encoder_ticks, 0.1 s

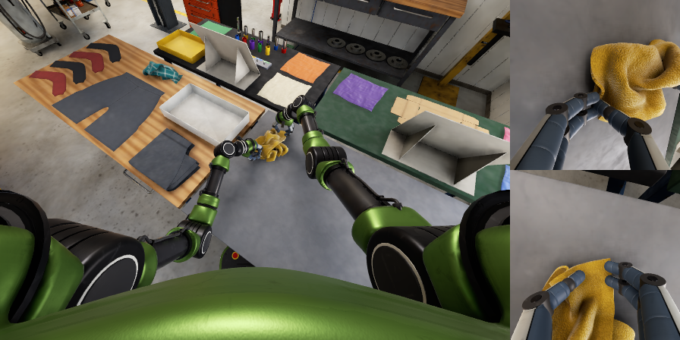R joints -1 46 37 39 -67 94, 759 -155 823, 12 -5 -99, -28 -96 1, 27, tips 0 -23 146, 12 22 146, -12 21 146. L joints -13 8 88 53 -52 120, 597 -13 831, 24 -37 -90, 50 -75 44, 0, tips 0 6 146, 12 -2 147, -12 -1 147. Torso joints 623. Base. Head 0 62. Camera 99 0 1609, 47 0 -88, 0 -100 0
2039,2567,2467,2488,1283,3117,27,0,-23,146,12,22,146,-12,21,146,1899,2142,3055,2649,1455,3414,0,0,6,146,12,-2,147,-12,-1,147,623,0,0,2048,2048,2754

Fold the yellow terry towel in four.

2039,2575,2444,2492,1295,3106,27,0,-22,146,12,22,146,-12,21,146,1899,2142,3054,2649,1455,3414,0,0,-18,130,12,18,135,-12,20,135,623,0,0,2048,2049,2754
